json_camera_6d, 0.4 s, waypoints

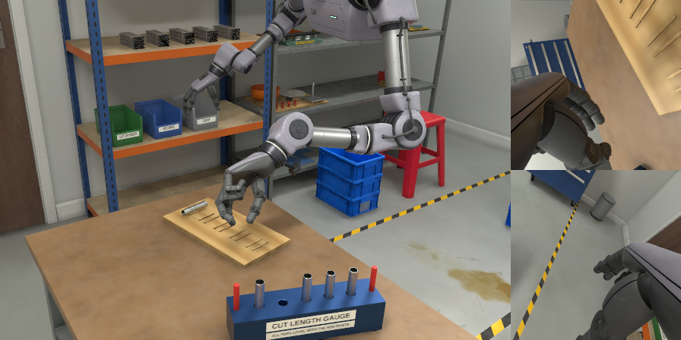R -196 -227 1893, -2 91 41, -94 13 -33, 96, tips 15 -12 123, 26 105 124, 5 106 125, -16 106 122, -40 102 103. L -30 98 1038, -8 86 -50, 96 -7 -27, 25, tips 15 -27 124, 22 -67 125, 5 -67 125, -11 -40 66, -27 -38 59. Base. Camera 631, 2 -91 -41
{"right": {"position": [-0.196, -0.227, 1.893], "rotation": [0.352, 0.388, -0.852, -0.936, 0.128, -0.328], "gripper": 0.096, "thumb": [0.015, -0.012, 0.123], "index": [0.026, 0.105, 0.124], "middle": [0.005, 0.106, 0.125], "ring": [-0.016, 0.106, 0.122], "little": [-0.040, 0.102, 0.103]}, "left": {"position": [-0.030, 0.098, 1.038], "rotation": [0.270, 0.502, 0.822, 0.959, -0.069, -0.273], "gripper": 0.025, "thumb": [0.015, -0.027, 0.124], "index": [0.022, -0.067, 0.125], "middle": [0.005, -0.067, 0.125], "ring": [-0.011, -0.040, 0.066], "little": [-0.027, -0.038, 0.059]}, "base": [0.000, 0.000, 0.000]}

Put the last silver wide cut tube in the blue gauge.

{"right": {"position": [-0.197, -0.228, 1.893], "rotation": [0.351, 0.387, -0.852, -0.936, 0.127, -0.328], "gripper": 0.096, "thumb": [0.015, -0.012, 0.123], "index": [0.026, 0.105, 0.124], "middle": [0.005, 0.106, 0.125], "ring": [-0.016, 0.106, 0.122], "little": [-0.040, 0.102, 0.103]}, "left": {"position": [-0.090, 0.074, 1.114], "rotation": [0.495, 0.107, 0.862, 0.862, 0.060, -0.503], "gripper": 0.025, "thumb": [0.015, -0.027, 0.124], "index": [0.023, -0.067, 0.125], "middle": [0.005, -0.066, 0.125], "ring": [-0.011, -0.040, 0.066], "little": [-0.027, -0.038, 0.060]}, "base": [0.000, 0.000, 0.000]}
